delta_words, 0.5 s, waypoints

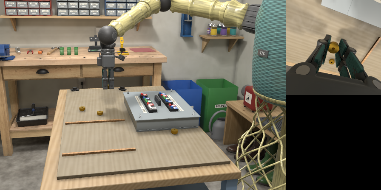R -158 402 1400, -1 100 0, 21 0 -98, 23. Base. Camera 528, 1 31 95, 100 -2 0

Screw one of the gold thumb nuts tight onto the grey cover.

R right 88 down 8 away 50 ccw 14 close 10 B500500500
